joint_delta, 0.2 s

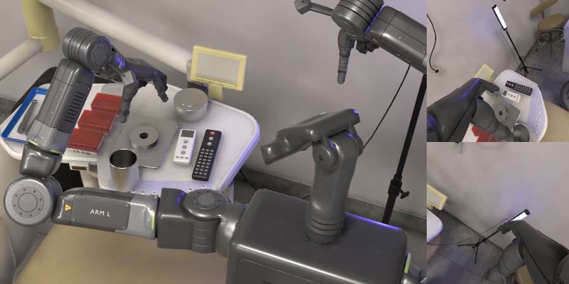R joints 149 6 -87 77 -78 97 -108, 432 60 343, 0 0 -100, 100 0 0, 96, tips 15 -12 123, 24 105 124, 6 106 125, -10 40 66, -22 39 60. L joints 87 110 -31 110 124 -97 -9, 259 452 236, -3 -1 -100, -91 42 2, 96, tips 15 10 124, 24 -99 126, 6 -103 125, -10 -40 66, -21 -39 59. Torso joints 189. Camera -662 -95 1208, 64 27 -72, 37 -93 -1

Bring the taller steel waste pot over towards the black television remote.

R500499500499500500500500t500500500i500500500m499500500r500500500l500500500 L542526391489534509358499t500500500i500496498m500500500r501500500l500500499
